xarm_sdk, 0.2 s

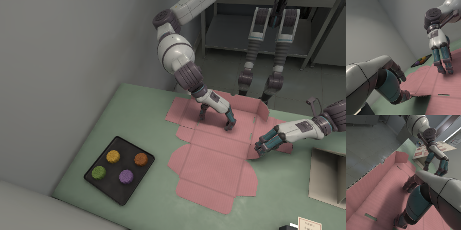R 797 -195 905, 17 -3 -99, 9 100 -2, 90, tips 21 3 153, 30 113 154, 6 113 155. L 904 2 963, 36 -48 -80, -48 64 -60, 32, tips 23 -31 154, 30 -83 155, 6 -83 154. Base. Camera 1261 -119 1654, -49 -29 -82, -32 94 -14
right.set_servo_cartesian([797.5, -195.4, 905.1, -179.0, 9.7, 175.0])
right.set_gripper_position(644)
right.move_thumb(21.2, 2.6, 153.4)
right.move_index(30.2, 113.0, 154.5)
right.move_middle(5.7, 113.3, 154.5)
left.set_servo_cartesian([903.7, 1.6, 963.0, -143.1, 0.1, -142.9])
left.set_gripper_position(227)
left.move_thumb(22.6, -31.2, 153.6)
left.move_index(29.5, -83.3, 154.6)
left.move_middle(5.8, -83.4, 154.4)
base.move(0.0, 0.0, 0.0)

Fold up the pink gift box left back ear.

right.set_servo_cartesian([796.8, -196.7, 896.4, -177.3, 9.6, 175.3])
right.set_gripper_position(647)
right.move_thumb(21.3, 2.4, 153.4)
right.move_index(31.7, 113.7, 154.6)
right.move_middle(5.7, 113.4, 154.5)
left.set_servo_cartesian([902.8, -20.6, 974.5, -143.0, -0.3, -142.9])
left.set_gripper_position(206)
left.move_thumb(27.9, -34.0, 152.8)
left.move_index(29.5, -82.7, 154.3)
